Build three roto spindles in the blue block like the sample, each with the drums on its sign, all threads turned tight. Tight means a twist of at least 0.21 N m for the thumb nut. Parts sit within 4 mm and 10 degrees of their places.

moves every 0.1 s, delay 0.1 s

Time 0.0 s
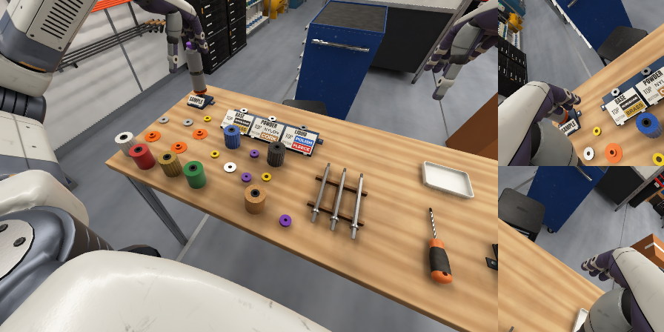C551 R592548343500600500543500590096t515488623i521606624m504606625r487607622l472604602e623538260 L466551373500600500458500409096t515512623i521394624m504394625r487393622l472396602e395551322 E525551

hold
Lm500502500
Li498500500m500519499r500511501l500502501
Li496500500m500544485r500542494l502524507
Li495500500m501556462r502564467l506554496
Lm502542456r503552448l507562468
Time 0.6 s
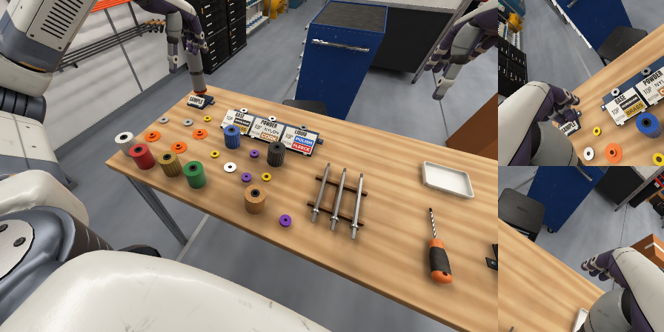C551 R592548343500600500543500590096t515488623i521606624m504606625r487607622l472604602e623538260 L466551373500600500457500409087t515512623i518395624m504427618r487421620l473410608e395551322 E525551

Li498500500m502519468r502524453l504539454
Ll502512462
Lm501501494r500500493
Lm500500495r500500498
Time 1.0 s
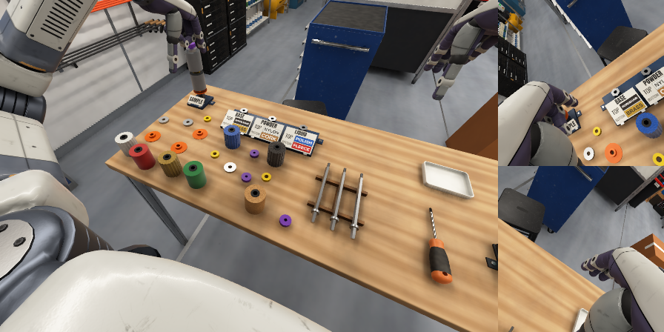C551 R592548343500600500543500590096t515488623i521606624m504606625r487607622l472604602e623538260 L466551373500600500457500409072t515512623i516395624m506457579r490460568l478461563e395551322 E525551

R500498500 L500498500r500500498l500500498
R500493500e500493500 L500493500e500493500
R500486500e500485500 L500486500e500485500
R500479500e500479500 L500479500e500480500
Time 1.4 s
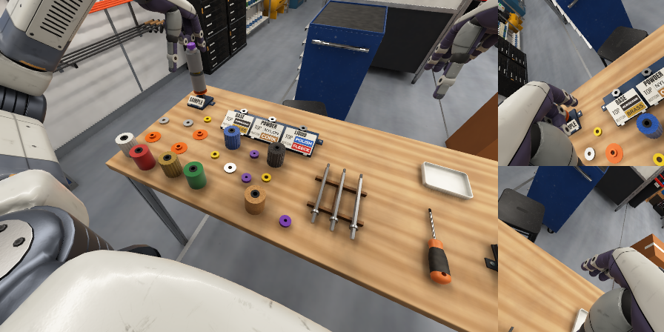C551 R592548343500600500543500590096t515488623i521606624m504606625r487607622l472604602e623539260 L466550373500600500457500409072t515512623i516395624m506457574r490460566l478461560e395552322 E525551

R500474499e499477501 L500475499e502478501
R500474500e499477501 L500475500e502477501
R500477500e500478500 L500477500e501478501
R500479500e500478500 L500478500e500478500
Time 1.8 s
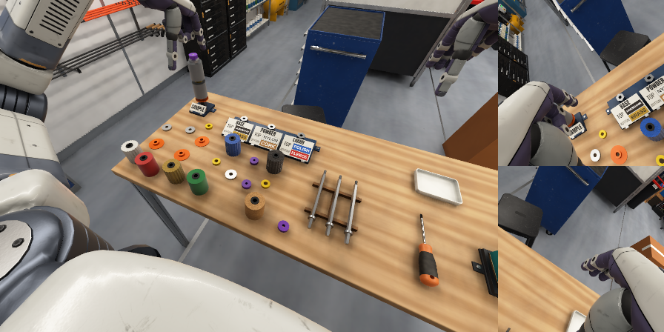C551 R592546343500600500543500590096t515488623i521606624m504606625r487607622l472604602e623538260 L466549373500600500457500410072t515512623i516395624m506457574r490460566l478461560e396551323 E525551

R500480500e500479499 L500480500e500479500
R500483500e500482500 L499483500e499482499
R500481500e500481500 L499481500e500482500
R500480500e500481500 L500481500e500481500
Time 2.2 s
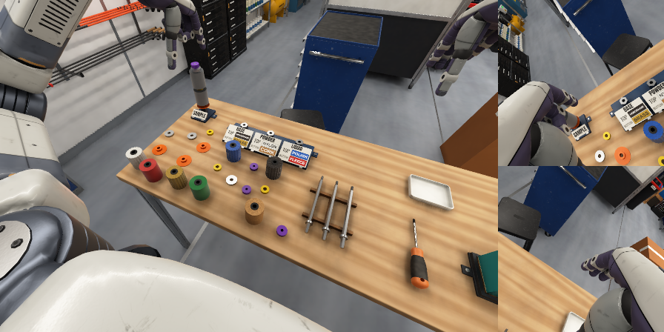C551 R592546343500600500543500590096t515488623i521606624m504606625r487607622l472604602e623538260 L466549373500600500457500409072t515512623i516395624m506457574r490460566l478461560e396551323 E525551

R500481500e500481500 L501481500e500481500
R500482500e500482500 L500481500e500481500
R500482500e500482500 L500482500e500482500
R500484500e501483500 L500484500e499483499
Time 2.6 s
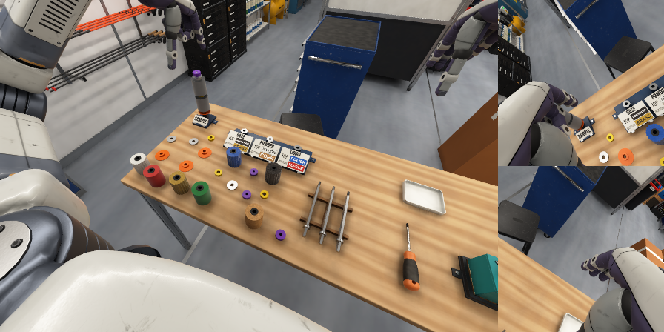C551 R592546343500600500543500590096t515488623i521606624m504606625r487607622l472604602e623537260 L466548373500600500457500409072t515512623i516394624m506457574r490460566l478461560e396550323 E525551

R500488500e502485499 L500489500e497483497
L500494500
hold
hold
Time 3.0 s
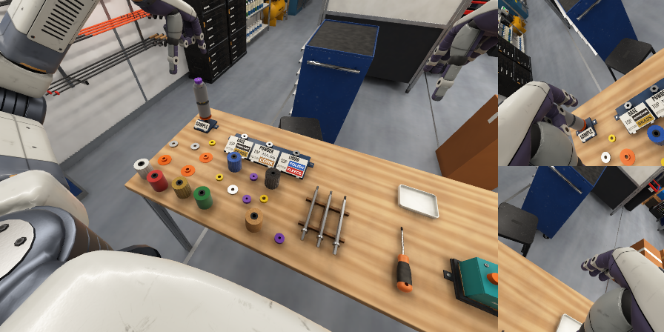C551 R592549343500600500543500590096t515488623i521606624m504606625r487607622l472604602e623538260 L466551373500600500458500409072t515512623i516394624m506457574r490460566l478461560e395551322 E525551

hold
hold
L507507498499497500500t500495501i500505501
L515515496498493500500t500488501i500511501
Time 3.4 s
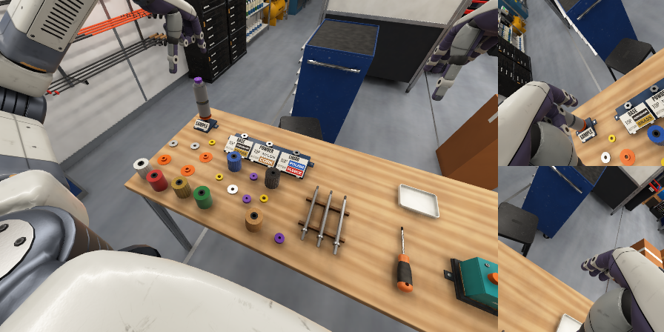C551 R592548343500600500543500590096t515488623i521606624m504606625r487607622l472604602e623538260 L467551373500600500458500409072t515512623i516395624m506457574r490460566l478461560e395551322 E525551

L525526494496487501500t500488501i500513501
L533534492495483501500t500487500i500513500
L538538491494481501500t500488500i500513500
L537538491494481500500t500487500i500513500
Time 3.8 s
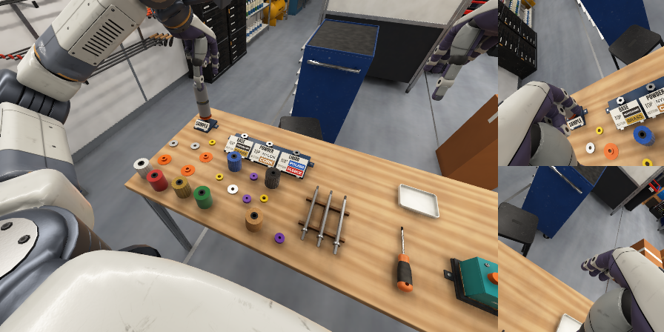C551 R592548343500600500543500590096t515488623i521606624m504606625r487607622l472604602e623538260 L478563370500600494477494403048t515497624i516411625m506457574r490460566l478461560e401553327 E525551

L537539490494481500500t500487500i500513500e531509519
L537539490494481499500t500488500i500512500e531503517
L536538490494481499500t500490500i500512500e529497515
L537538490494481498500t500491500i500510500e531496514
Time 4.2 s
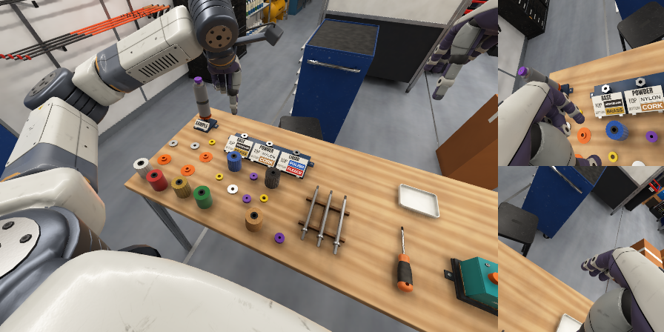C551 R592548343500600500543500590096t515488623i521606624m504606625r487607622l472604602e623538260 L494579365503599485504485401025t515482624i516427625m506457574r490460566l478461560e414556335 E525551

L537538490494481498500t500491500i500504500e532497513
L536538490495481497500t500497500i499504500e535497512
Re500500500 L535538490495481497500t500497500e535505510
L535537490495481497500t500497499i500504499e537515508
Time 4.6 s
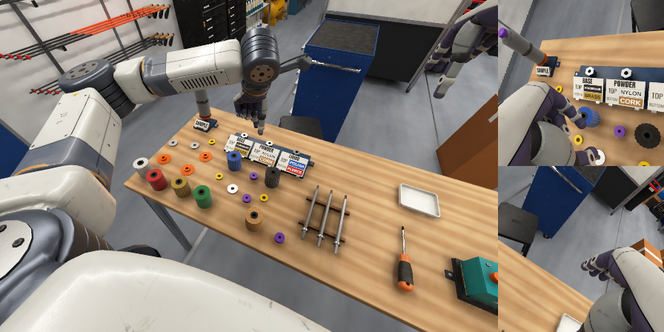C551 R592547343500600500543500590096t515488623i521606624m504606625r487607622l472604602e623537260 L510594361511597479531477408014t515474624i515434625m506457574r490460566l478461560e428554341 E525551

L536538490495480496500t501486496i502514496m500500498r500499498l501499498e539519506
L536540490495480496500t500496499i501504499m500499500r500499500l501500500e536524503
L536538490496481496500t500491498i501509498m500500498r500500498l501500498
L536538489496481495500t499506502i498492502m500500501r500500501l500500501
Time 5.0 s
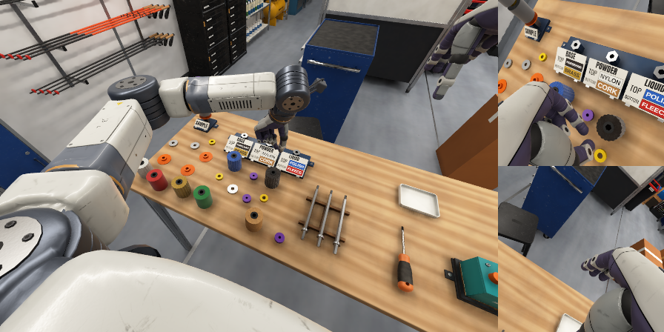C551 R592548343500600500543500590096t515488623i521606624m504606625r487607622l472604602e623538260 L524610357521595477552469420000t516465622i516444623m506457573r490459565l479461559e444562343 E525551

L535539489497481495500i499493502m500500501
L535539489497481495500l500500501
L536539488497481495500
L535537489498481495500e531522489
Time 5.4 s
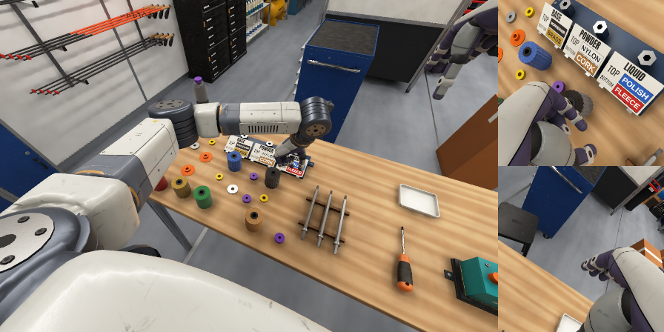C551 R592548343500600500543500590096t515488623i521606624m504606625r487607622l472604602e623538260 L541629352535591480571460442009t515470624i515436625m506456574r490460566l479461560e459574341 E525551

L533536490498482495500e529520488
L528532491499485495500e524518488
L518521494499492497500
L508511497500497498500
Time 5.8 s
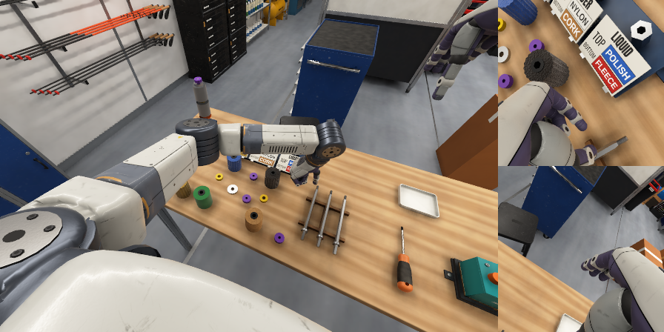C551 R592548343500600500543500590096t515488623i521606624m504606625r487607622l472604602e623538260 L555643348545588487580454461010t515471624i515436625m506456574r490460566l479461560e471584336 E525551

L502504499
hold
hold
hold
L504505500
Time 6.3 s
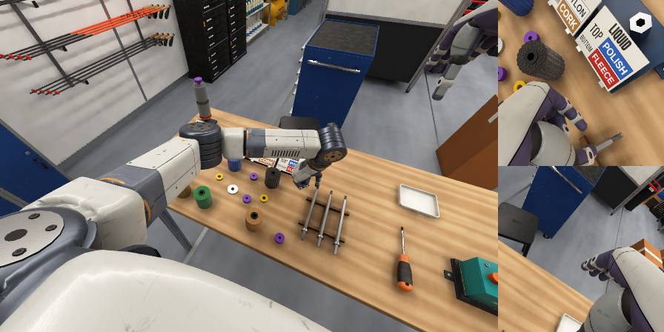C551 R592548343500600500543500590096t515488623i521606624m504606625r487607622l472604602e623538260 L556645347546588488580453462010t515471624i515436625m506456574r490460566l479461560e473585335 E525551

L507511499
L510518498
L511520498
L510518497
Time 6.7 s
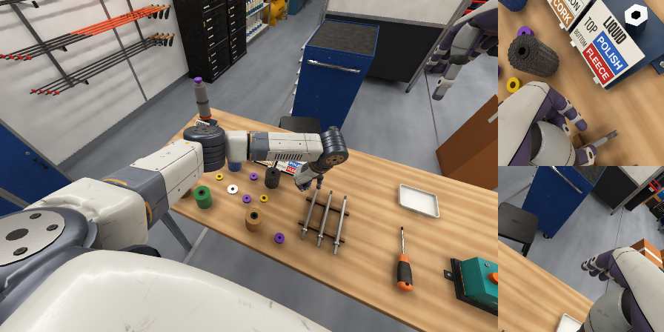C551 R592548343500600500543500590096t515488623i521606624m504606625r487607622l472604602e623538260 L559649347546588488580453462010t515471624i515436625m506456574r490460566l479461560e476587333 E525551

L507513498
L504509499
L502506500
L501503500
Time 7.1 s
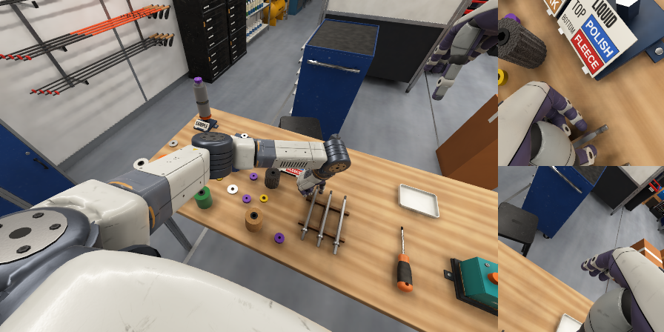C551 R592548343500600500543500590096t515488623i521606624m504606625r487607622l472604602e623538260 L562655346546588488580453462010t515471624i515436625m506456574r490460566l479461560e480590331 E525551

hold
hold
hold
Lt500495500i500505500
L500500500
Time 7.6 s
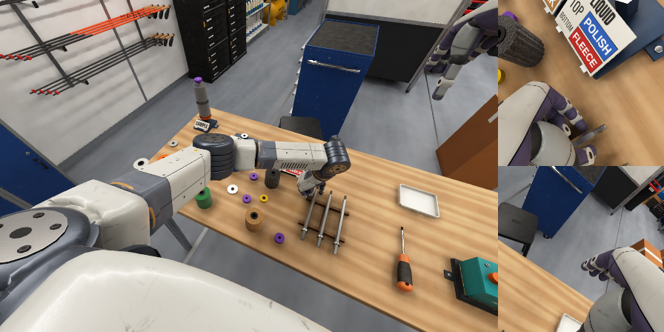C551 R592548343500600500543500590096t515488623i521606624m504606625r487607622l472604602e623538260 L562656346546588488580453462010t515471624i515436625m506456574r490460566l479461560e480590330 E525551

Li500505500
Lt500496500i501505500
Lt500496500i501505500
Lt500501500i501505500
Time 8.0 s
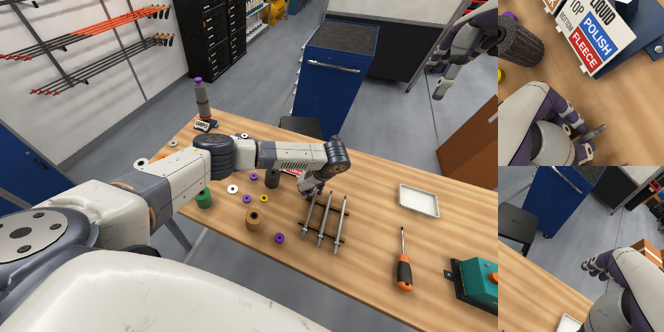C551 R592548343500600500543500590096t515488623i521606624m504606625r487607622l472604602e623538260 L562656346546588488580453462002t515466624i516442626m506456574r490460566l479461560e480590330 E525551

Lt500497499i500504498
Lt501490497i501509496m500500498r500500498l500500498
Lt502483494i502513494m500500497r500500497
Li503514494m500500497l501500497
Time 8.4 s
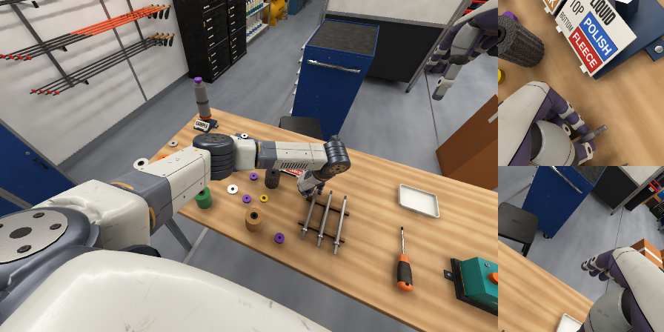C551 R592548343500600500543500590096t515488623i521606624m504606625r487607622l472604602e623538260 L562656346546588488580453462001t515466624i516444625m506456573r490460565l479461559e480590330 E525551

Lm500500497r500500497
Li502515494m500500497r500500497l501499498
Lm500500497l501499498
Lm500500497r500500497l500500498
